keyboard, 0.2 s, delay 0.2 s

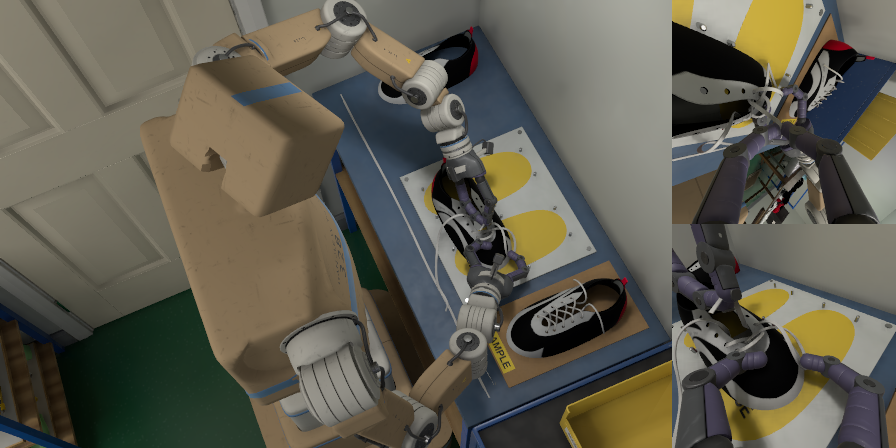R 147 1618 666, 28 46 84, 92 13 -38, 34, tips 0 -26 130, 0 25 131. L 115 1545 701, 32 64 -70, 65 -68 -33, 0, tips 0 3 147, 0 -8 148. Base. Camera 1660, -11 90 41, 99 12 0

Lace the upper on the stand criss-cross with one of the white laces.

L> d9 r15 s14 k12 q8 j11
